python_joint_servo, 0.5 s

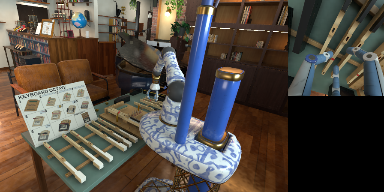R joints 47 57 3 75 -3 48 -134, 462 -402 66, 0 0 -100, -1 100 0, 48, tips 0 -17 147, 34 20 146, -34 20 146. Torso joints 574. Base. Camera -282 758 650, 55 -74 -38, -78 -62 8
arm.servo_j([0.814, 0.997, 0.049, 1.308, -0.057, 0.833, -2.333])
arm.gripper.move(0.048)
arm.move_thumb(0.000, -0.017, 0.147)
arm.move_index(0.034, 0.020, 0.146)
arm.move_middle(-0.034, 0.020, 0.146)
torso.move(0.574)
base.move(0.000, 0.000, 0.000)

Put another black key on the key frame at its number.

arm.servo_j([0.811, 1.013, 0.050, 1.299, -0.058, 0.826, -2.329])
arm.move_index(0.034, 0.020, 0.147)
arm.move_middle(-0.035, 0.020, 0.147)
